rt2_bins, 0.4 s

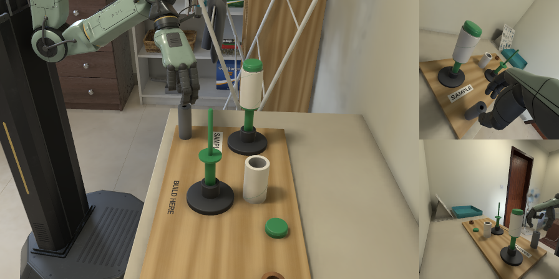R 409 -79 958, 0 0 -100, 49 -87 0, 49, tips 19 22 149, 31 90 150, 8 90 150, -13 48 80. Camera 638 -983 1448, -14 81 -57, 98 18 0

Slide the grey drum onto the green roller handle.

0 128 129 123 128 128 105 149 128 128 128 128 128 128 128 128 128 128 128 128
